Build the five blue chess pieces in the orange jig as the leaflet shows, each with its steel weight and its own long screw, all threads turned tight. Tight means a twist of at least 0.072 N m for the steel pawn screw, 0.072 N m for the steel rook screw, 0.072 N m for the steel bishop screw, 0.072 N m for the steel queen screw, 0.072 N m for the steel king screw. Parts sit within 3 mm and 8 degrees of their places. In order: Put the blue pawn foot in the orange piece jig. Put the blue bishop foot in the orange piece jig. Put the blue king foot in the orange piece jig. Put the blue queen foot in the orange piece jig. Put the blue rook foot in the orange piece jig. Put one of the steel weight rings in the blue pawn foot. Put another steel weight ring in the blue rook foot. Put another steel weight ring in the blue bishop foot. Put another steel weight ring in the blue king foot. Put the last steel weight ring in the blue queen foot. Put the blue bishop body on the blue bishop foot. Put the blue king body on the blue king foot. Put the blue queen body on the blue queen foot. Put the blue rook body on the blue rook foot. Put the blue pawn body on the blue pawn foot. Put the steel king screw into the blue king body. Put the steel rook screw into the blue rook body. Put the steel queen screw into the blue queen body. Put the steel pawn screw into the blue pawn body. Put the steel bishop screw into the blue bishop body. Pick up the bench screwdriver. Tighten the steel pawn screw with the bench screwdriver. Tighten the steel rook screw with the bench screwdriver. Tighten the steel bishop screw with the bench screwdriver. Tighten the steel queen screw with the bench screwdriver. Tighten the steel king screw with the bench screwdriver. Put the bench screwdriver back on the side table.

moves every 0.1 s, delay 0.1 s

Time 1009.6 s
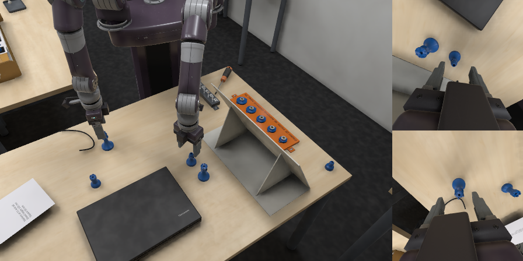C548 R410711441500600501519500402068e412585455 L494717421500600501421499561060e500612472

hold
hold
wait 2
R502499502 L501499502
L502499502
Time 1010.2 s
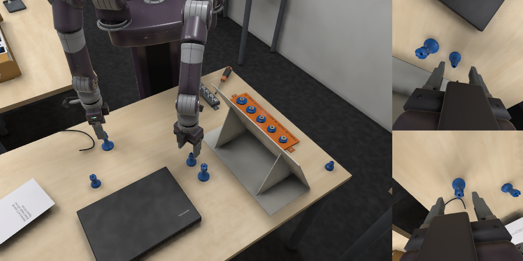C548 R410711441500600500519500402068e413585455 L494717421500600501421500561060e500612472

hold
hold
hold
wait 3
R501507500 L502506500
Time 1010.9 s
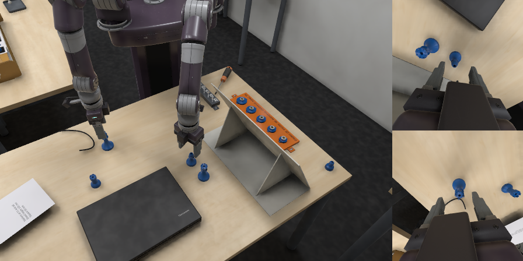C548 R410711441500600500519500402068e413585455 L494717421500600501421500561060e500612472

R501515499 L503514499
R502523499 L504521498
R502526498 L503524498
R501525500 L503524499
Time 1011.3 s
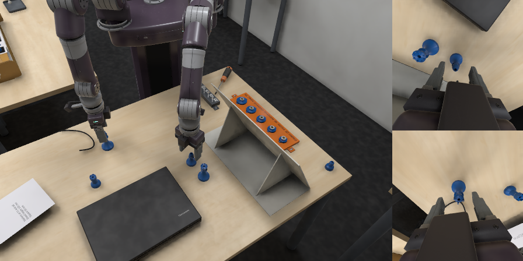C548 R410718441500600501519501402068e413593452 L495724420500600501421499561060e501621472

R501523500 L502522500
R500521501 L501517501
R500520501 L500513502
R500517501 L500507501
